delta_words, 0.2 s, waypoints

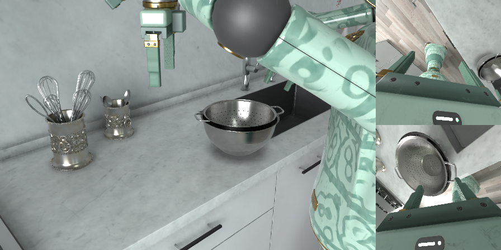R 304 398 1225, -39 92 -9, 88 40 25, 77. L -51 200 703, 0 100 0, 17 0 99, 110. Camera 633, 0 41 91, 100 1 0

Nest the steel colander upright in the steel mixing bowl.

R up 9 away 1 tipaway 0 open 9 L right 0
